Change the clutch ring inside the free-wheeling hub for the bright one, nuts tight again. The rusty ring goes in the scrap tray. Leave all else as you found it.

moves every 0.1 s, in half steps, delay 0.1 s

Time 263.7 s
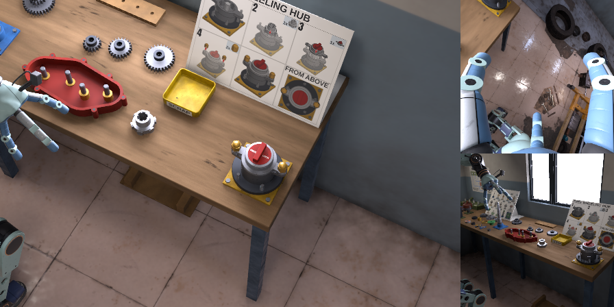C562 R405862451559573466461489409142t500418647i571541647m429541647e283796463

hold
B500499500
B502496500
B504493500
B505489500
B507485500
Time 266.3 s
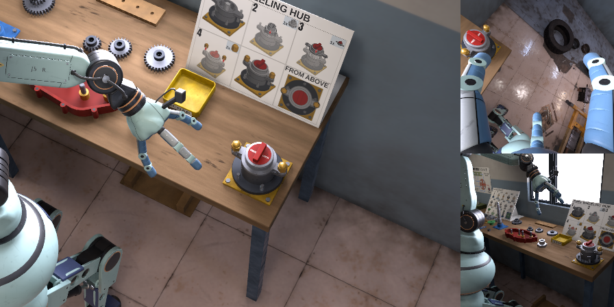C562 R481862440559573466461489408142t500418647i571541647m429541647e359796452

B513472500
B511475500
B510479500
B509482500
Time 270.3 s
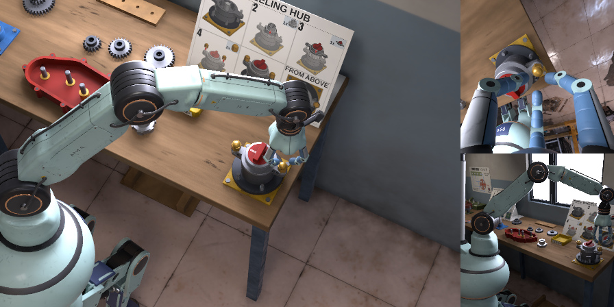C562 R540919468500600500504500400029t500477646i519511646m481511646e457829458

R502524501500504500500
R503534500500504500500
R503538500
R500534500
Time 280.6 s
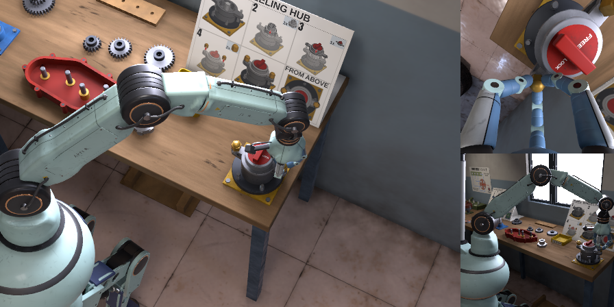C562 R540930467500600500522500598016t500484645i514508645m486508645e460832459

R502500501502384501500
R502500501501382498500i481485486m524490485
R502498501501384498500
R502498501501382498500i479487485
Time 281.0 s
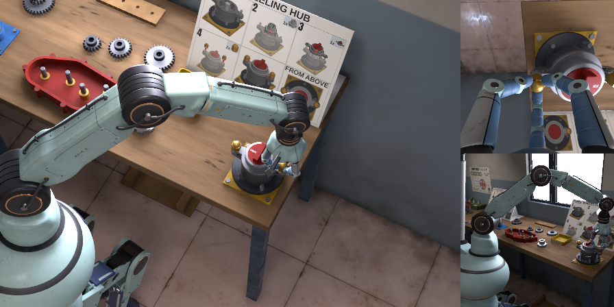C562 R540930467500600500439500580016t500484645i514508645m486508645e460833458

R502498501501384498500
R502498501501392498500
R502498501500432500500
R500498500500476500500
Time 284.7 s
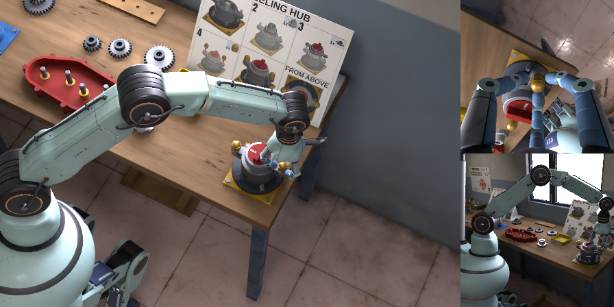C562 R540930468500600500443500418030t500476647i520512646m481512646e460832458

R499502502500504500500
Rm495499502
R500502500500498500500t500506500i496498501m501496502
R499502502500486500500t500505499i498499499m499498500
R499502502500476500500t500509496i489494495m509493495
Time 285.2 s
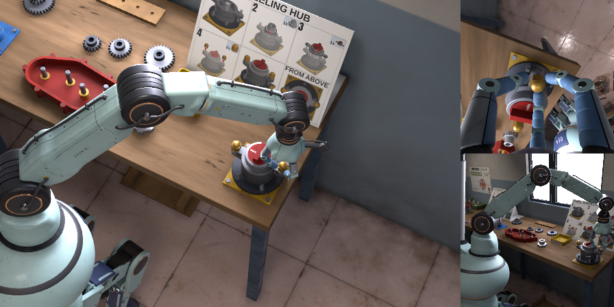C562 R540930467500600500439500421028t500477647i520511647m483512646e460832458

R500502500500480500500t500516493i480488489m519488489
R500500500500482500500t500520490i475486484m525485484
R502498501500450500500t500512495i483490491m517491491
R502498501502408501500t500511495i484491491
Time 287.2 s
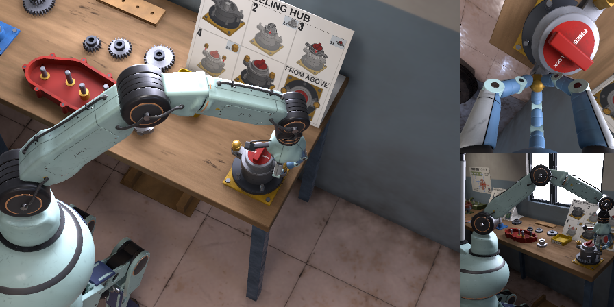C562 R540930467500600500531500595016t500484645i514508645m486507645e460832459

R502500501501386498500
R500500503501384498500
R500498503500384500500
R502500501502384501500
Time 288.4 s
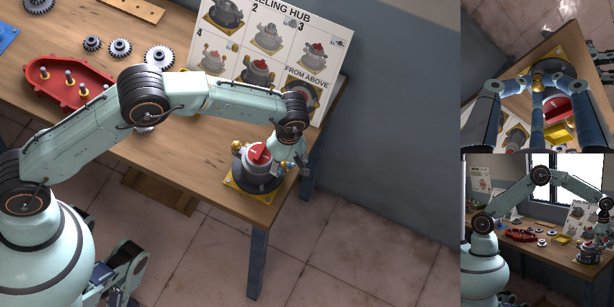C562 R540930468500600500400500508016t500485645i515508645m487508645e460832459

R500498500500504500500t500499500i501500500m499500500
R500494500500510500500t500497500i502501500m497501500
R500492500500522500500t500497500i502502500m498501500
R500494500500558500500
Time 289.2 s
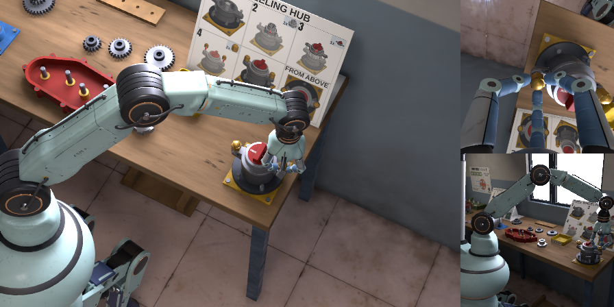C562 R540929468500600500433500574025t500480646i519510646m483510646e460832458

R500500500497616500500t500498500i501501500m498501500
R502500501500616500500t500498500i501501500m498501500
R502500501500616500500
R500500500500614500500
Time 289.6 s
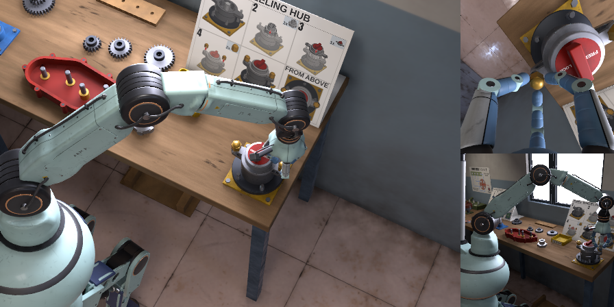C562 R540929468500600500512500599029t500477646i519511646m481511646e460832458

R500500500500618500500m499500501
R500500500500616500500
R500500500499616502500
R500500500497616500500t500499501
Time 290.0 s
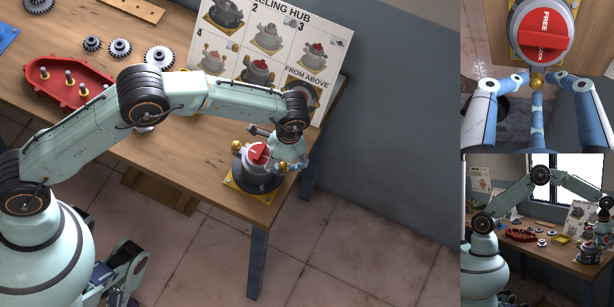C562 R540929468500600500584500554030t500477646i520511646m479512647e460832458

R500502500498616499500
R498500499498616499500
R498500499500614500500
R500500500500614500500t500499500
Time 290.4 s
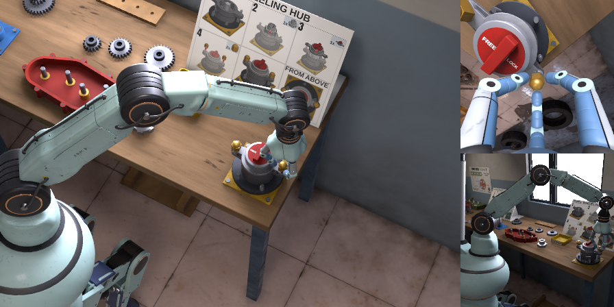C562 R540929467500600500596500470030t500478647i520511646m479511647e460832459

R499500502498616499500
R499500502498616499500t500498500
R500500500500614500500
R501500498500618500500
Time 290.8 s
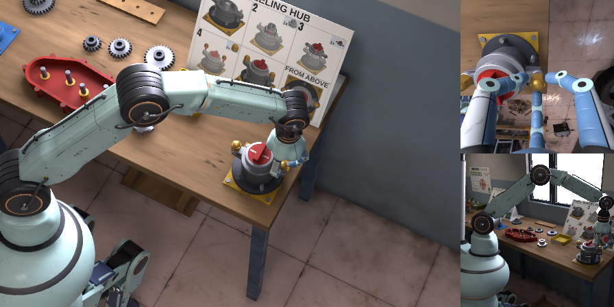C562 R540929468500600500539500408031t500476647i520511646m479511647e460832459

R500502500498616499500
R500504500498614499500
R500506500498608499500t500501500
R500506500500568500500
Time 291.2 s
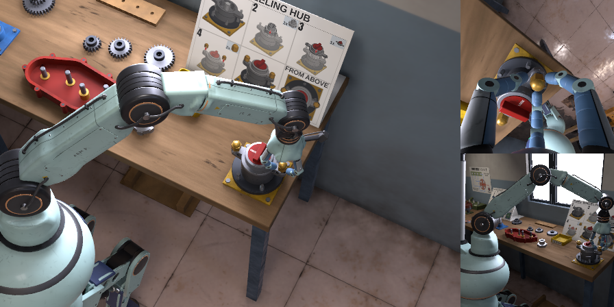C562 R540929468500600500456500410031t500476646i520511646m479511647e460832458

Rm499500500
hold
hold
R500500503500490500500t500511500i491495500m507494500
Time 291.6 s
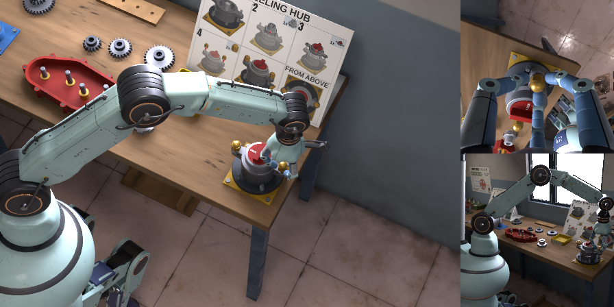C562 R540930467500600500439500421029t500477646i520511646m482512646e460832458

R499500502500482500500t500505498i495497498m504496498
R500502500500486500500t500512494i485491492m515490492
R501500498500486500500t500516491i478487486m522487486
R500498500500450500500t500512495i483490491m517491491
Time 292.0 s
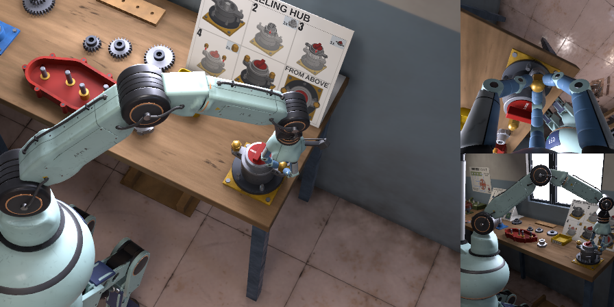C562 R540930468500600500447500415017t500484644i515509645m486508645e460832458

R502498501501408498500
R502498501501388498500t500512494i483490490m518491490
R500498500500386500500t500514493i480488488m521489487
R502498501500384500500t500516492i478486486m524488485
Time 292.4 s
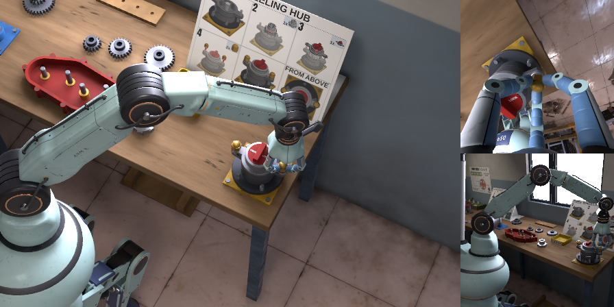C562 R540930468500600500511500401016t500484645i514509645m486508645e460832459

R502498501502384501500t500517491i477486485m525487484
R502498501502384501500
R502498501502384501500
R502498501503382500500
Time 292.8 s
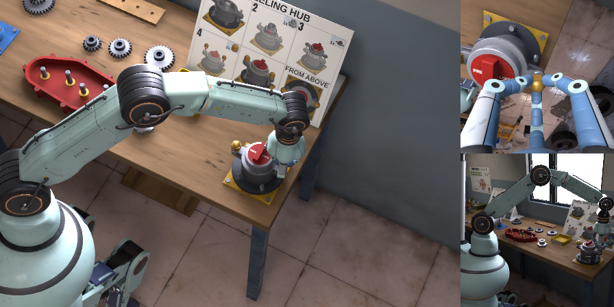C562 R540930468500600500583500444016t500485645i514509645m485507645e460832459

R502498501501384498500
R502498501500384500500i479485485m526489484
R502498501502386501500
R502498501502386501500
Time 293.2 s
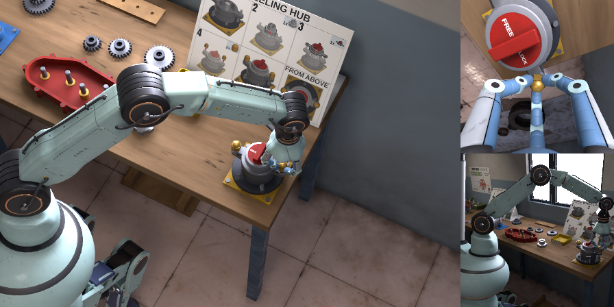C562 R540930467500600500596500528016t500484645i514508645m486507645e460832459

R500498503500386500500
R500498503500382500500
R500498503502384501500
R500498503502384501500
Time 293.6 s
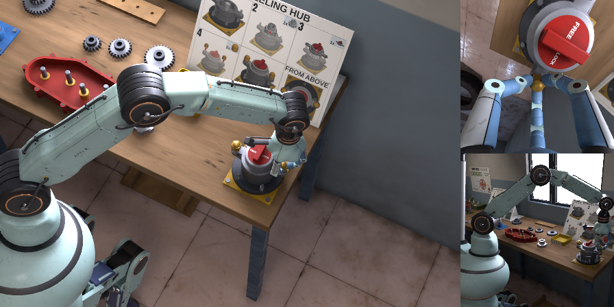C562 R540930467500600500541500591016t500484645i514507645m486507645e460832459

R499498502503386500500
R499498502503386500500
R499498502500384500500
R499498502500384500500
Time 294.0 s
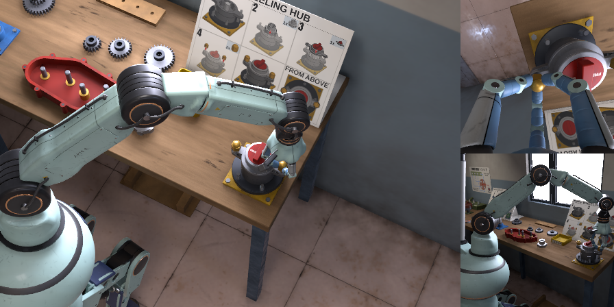C562 R540930468500600500458500591016t500484645i515507646m487507645e460832458

R500498500502384501500
R500500500502384501500t500518490i476487484m524489484
R500500500500394500500
R500498500500432500500
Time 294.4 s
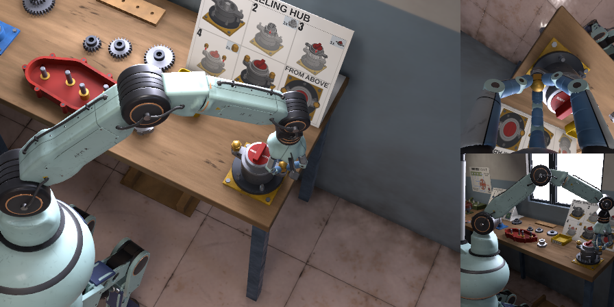C562 R540930468500600500404500528016t500484645i515507646m487508645e460832458

R500498500500474500500
Rt500515492i479488486m521490486
Rt500511494i483491490m517492490
hold
Rt500511495
hold
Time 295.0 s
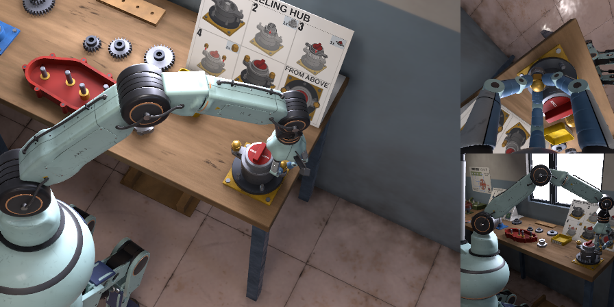C562 R540930468500600500400500508016t500484645i515508646m487508645e460832459

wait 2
R500496500500502500500t500506498i491495496m509496496
R500496500500504500500t500500499i499500500m501500500
R500496500500510500500t500498500i502501500m498501500
R500496500500522500500t500496500i503502500m497502500
R500496500500558500500i502501499m498501499
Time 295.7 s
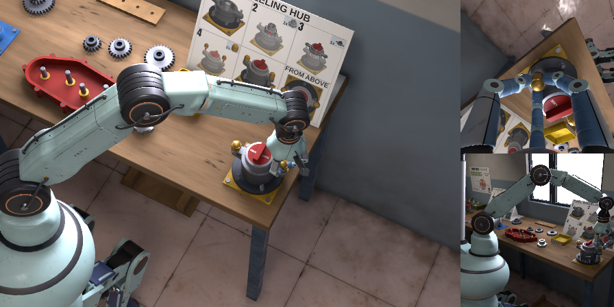C562 R540929468500600500401500511020t500482646i517508647m485509646e460832459

R500500500500594500500t500499500
R500502500500610500500t500499500i501501500m498501500
R500500500498614499500
R500500500498618499500
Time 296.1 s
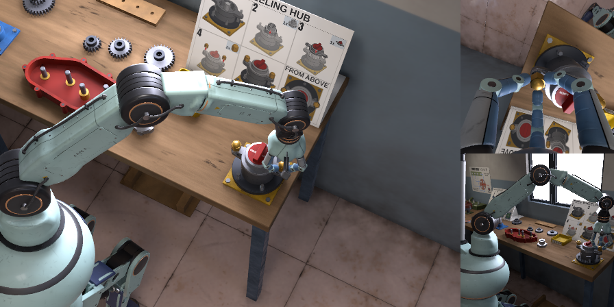C562 R540929468500600500425500566025t500480646i519510646m483510646e460832458

R500500500500616500500t500499500i501501500m498501500
R500500500500614500500t500498501m498501501
R500500500499614502500
R500500500499618502500i501501501
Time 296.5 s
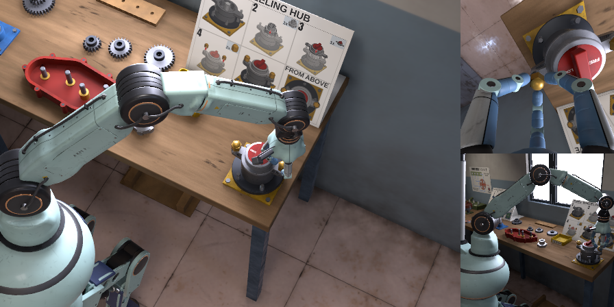C562 R540929468500600500501500600027t500478646i519510646m481511646e460832458

R500500500500618500500
R498500499498616499500
R500500500498616499500
R500500500500614500500
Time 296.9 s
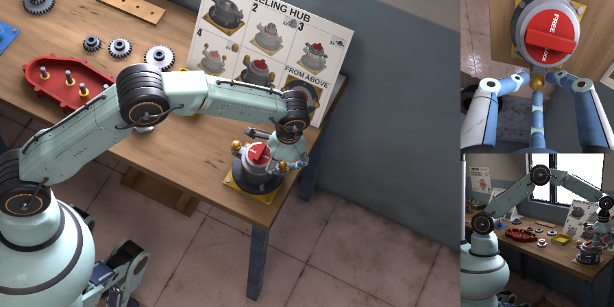C562 R540929468500600500578500562030t500477647i520511647m480512647e460832458

R500500500500614500500
R500500500500616500500
R500500500498616499500
R500500500498614499500
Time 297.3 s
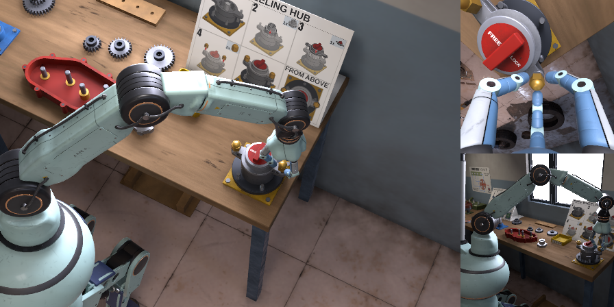C562 R540929468500600500598500480029t500478647i520511647m480512647e460832458

R500502500500614500500
R500502500500616500500t500499500
R500500500498616499500
R500498500498614499500
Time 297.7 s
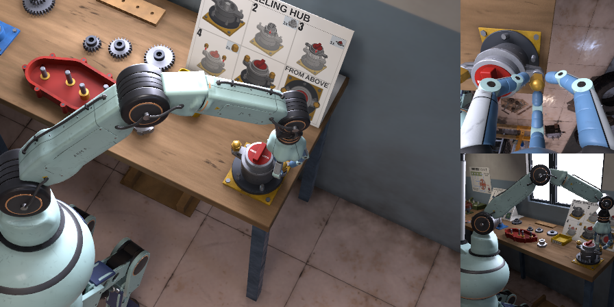C562 R540929467500600500548500413030t500477647i520511647m480512647e460832458

R500500500500618500500
R500502500500618500500
R500504500500606500500
R500504500498566499500
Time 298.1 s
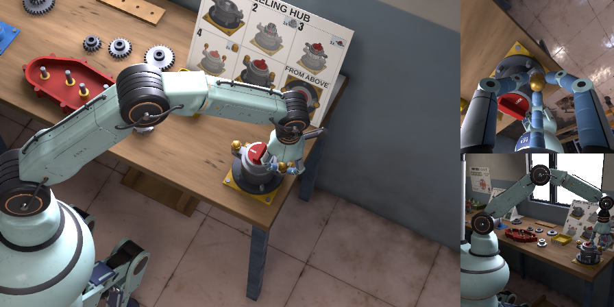C562 R540929468500600500465500406030t500477646i520511647m480512647e460832458

R500502500500524500500
hold
Rm498500500
hold
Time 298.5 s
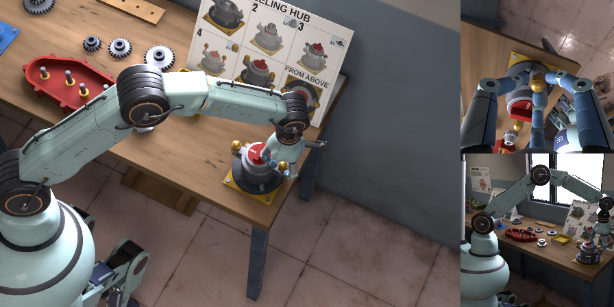C562 R540929468500600501438500421029t500477646i520511647m482512646e460832458

Rm498499500
Rm497499501
R499502502
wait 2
Rm496500501
hold
R500502500498496499500t500511500i490495500m507495501
R500502500498486499500t500505498i493496497m505496498
R500500500500484500500t500512494i483491491m515491492
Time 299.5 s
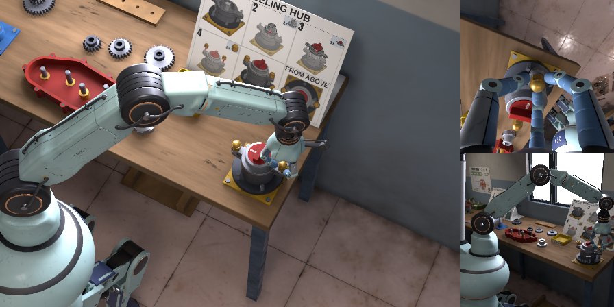C562 R540930468500600500441500419021t500482647i517509647m484509647e460832458

R500498500500490500500t500517490i476486484m523487485
R502496501500470500500t500514494i481489489m518490490
R502494501500426500500i483489490
R500492500502396501500m518491490
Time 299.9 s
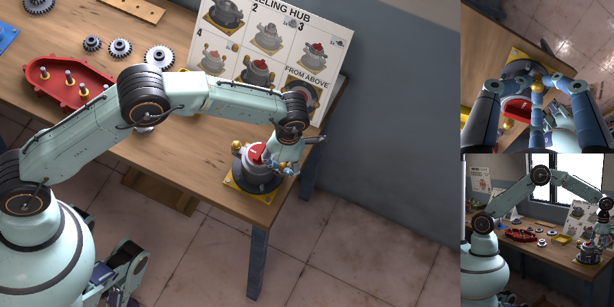C562 R540930468500600500460500408016t500484645i514509646m485508646e460832459

R500494500502386501500t500513494i482487489m520490489
R500494500501382498500t500516492i479486486m522489486
R500494500501384498500t500518490i477485484m524487484
R502494501502384501500t500519490i476484483m525487483
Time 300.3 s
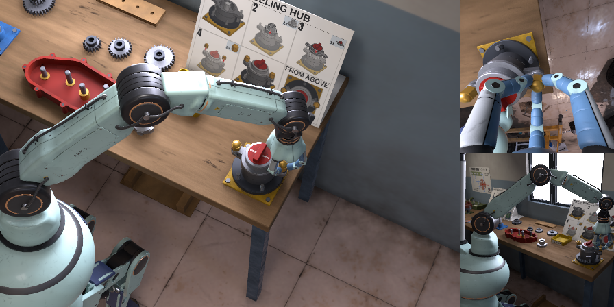C562 R540930468500600500542500409016t500484645i514509646m486508646e460832459

R502494501502384501500
R502494501503382500500
R500494500501384498500
R500494500500382500500
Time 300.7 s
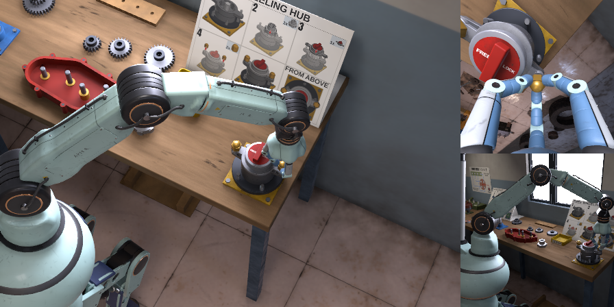C562 R540930467500600500597500474016t500484646i513508646m485507646e460832458

R500494503500384500500
R500494503502384501500
R499494502502384501500
R500494500502384501500
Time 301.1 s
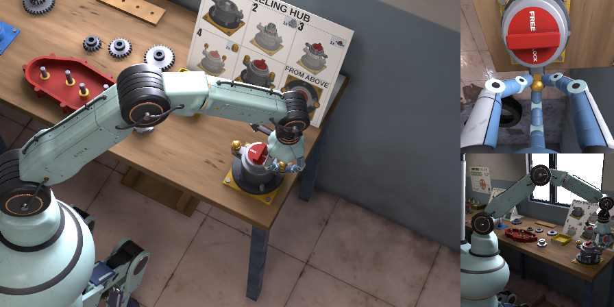C562 R540929467500600500582500557016t500484646i514508646m486507646e460832459

R502494501501382498500
R500494503501384498500
R499494502500384500500
R499494502502384501500
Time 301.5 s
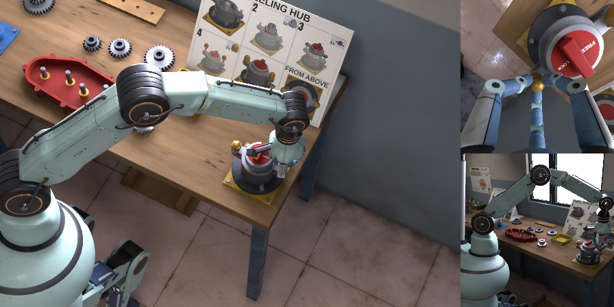C562 R540929468500600500509500600016t500484646i514508646m486507646e460832458

R499494502502384501500i477484483m525489483
R500494500502384501500
R499494502500386500500
R499492502501382498500
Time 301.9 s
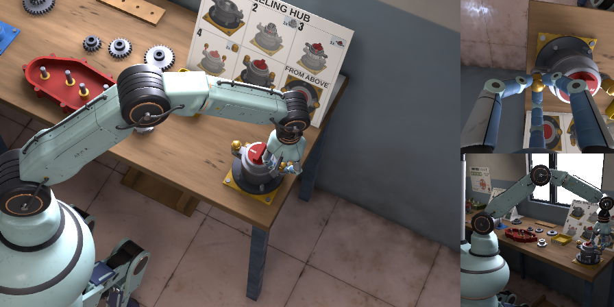C562 R540929468500600500431500572016t500484646i515507646m487508646e460832458

R499492502503382500500
R500490500502410501500
R498498499500456500500t500519489i475486482m523487484
hold
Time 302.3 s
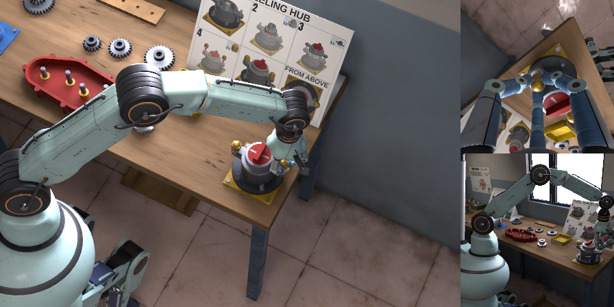C562 R540928468500600500400500507016t500484646i516506646m488508645e459832458

Rt500517491i477488485m519488488
R500500500t500513493i481490489m515490491
R500498500
R500492500
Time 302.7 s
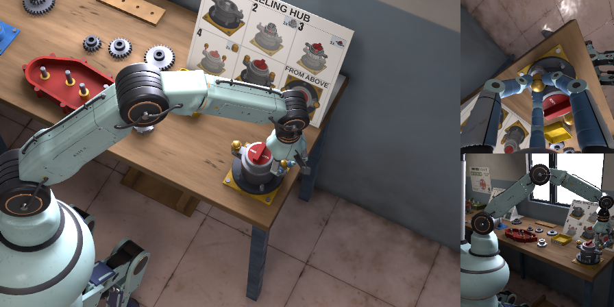C562 R540928468500600500400500506016t500484646i515507646m487508646e459831458

R500482500
R500472500
R500462500500504497500
R497454503501512493500
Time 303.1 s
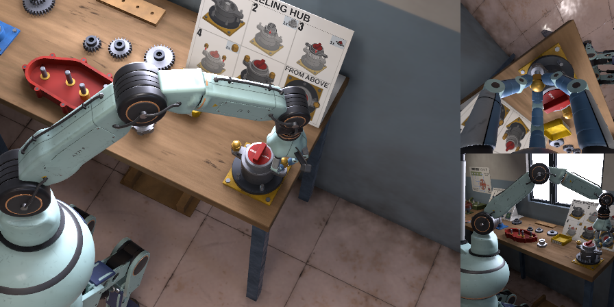C562 R540924468501600500400501506016t500484646i515507646m487508646e458830458

R493460517507530483500
R485470545514552469500
R479486564522570466500
R476500570529582470500t500515493i480490488m516489490
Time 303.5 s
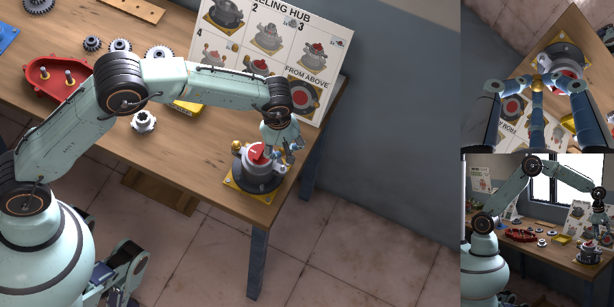C562 R538916474518598505407515535016t500484646i515507646m487508646e450821459

R479514569536588481500t500517492i477488486m519488488
R481520571540588490500t500519490i475487483m521486486
R482526569541590499500t500520489i474486482m522486484
R482528566540588509500
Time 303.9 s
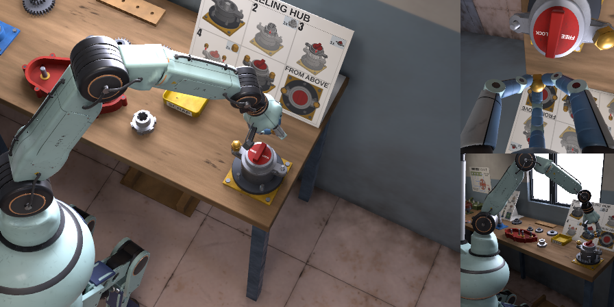C562 R534919490536592513450507586016t500484646i515507646m487508646e440815463

R483534565537590519500
R486540562530590529500
R488546556522590535500
R491552550513594540500
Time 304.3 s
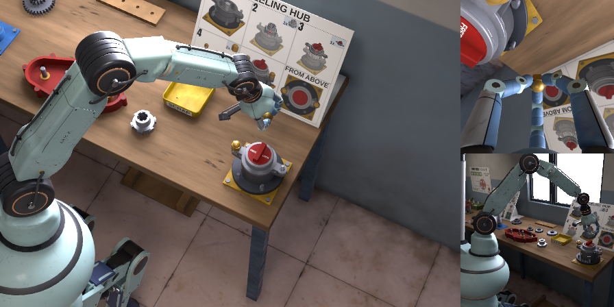C562 R530927503530595513516481597016t500484646i515507646m487507645e442819469

R493558542503590542500
R498566530492580543500
R501564517489556533500
R501558508494526516500
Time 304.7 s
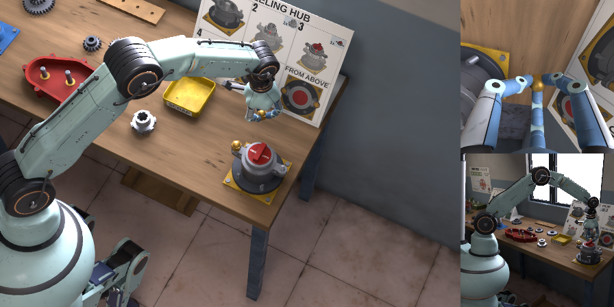C562 R528941511504600501573497568016t500484646i515507646m487507645e454835477

R499544502
R498530499
R501516498t501517491i477487485m519487488
Rt501513493i482490489m515490491
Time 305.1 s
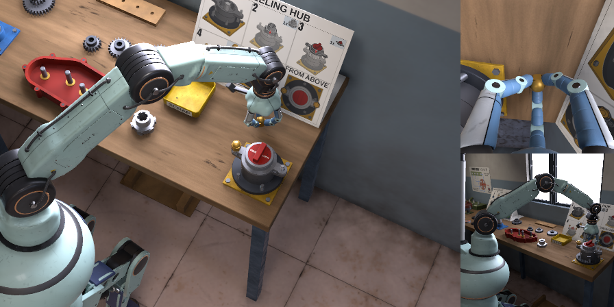C562 R528949512500600500578500563016t500484646i515507646m487507645e458844480

hold
hold
hold
R500510500
R500520500
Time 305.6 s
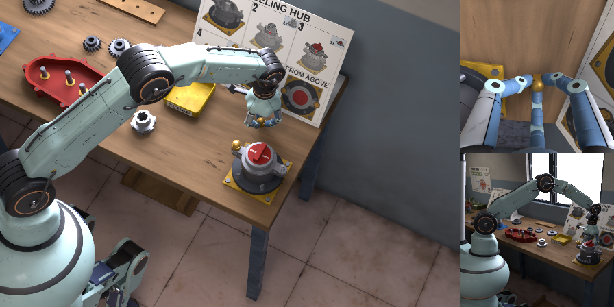C562 R528950511500600500577500563016t500484646i515508646m486507646e459844480

R499520502
R502512501
R500508500
R500506500
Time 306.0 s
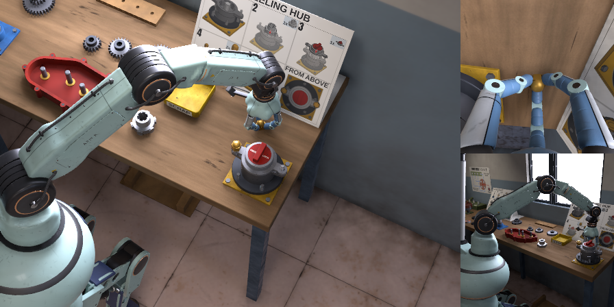C562 R528954512500600500577500563016t500484646i515508646m486507646e460846480

R500504500
R500504500t501515492i481489488m517490490
Rt501517491i478488486m519488488
Rt501519490i476486484m521487486
Rt500515492i481489488m518489489
R500502500t500505498i493496497m506496497
R500500500t500499500i501501500m499501500
R500498500t500497500i503502500m497502500
R500492500t500496500i503502500m497502500
